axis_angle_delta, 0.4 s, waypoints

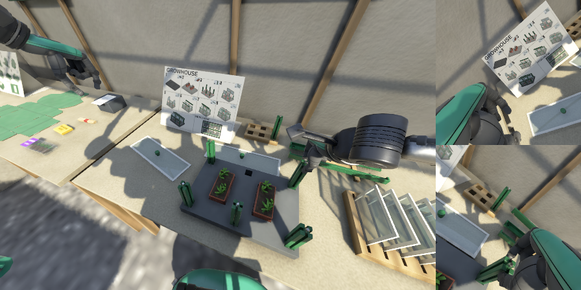R 432 -206 151, 2 1 -100, 97 -24 2, 8, tips 15 30 124, 15 63 125, 6 45 63, -10 43 55, -22 42 50. L 520 440 318, 0 0 -100, -94 34 0, 19, tips 15 -23 124, 15 -70 125, 7 -44 74, -10 -40 66, -21 -39 59. Base. Head 7 37. Camera 145 10 490, 71 9 -70, 11 -99 -2

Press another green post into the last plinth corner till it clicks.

right position: -0.2 0.1 -2.8; rotation: -0.42 -0.91 0.00 2.3; gripper: 0.0; thumb: 0.6 4.2 -2.2; index: 0.9 -4.1 -2.4; middle: 0.0 0.0 0.1; ring: 0.0 -0.1 0.1; little: 0.1 0.0 0.1
left position: 0.0 0.0 0.0; gripper: 1.9; thumb: 0.0 0.0 -0.1; index: 0.0 0.0 0.0; middle: 0.0 0.0 0.0; ring: 0.0 0.0 0.0; little: 0.1 0.1 0.0
base: 0.0 0.0 0.0
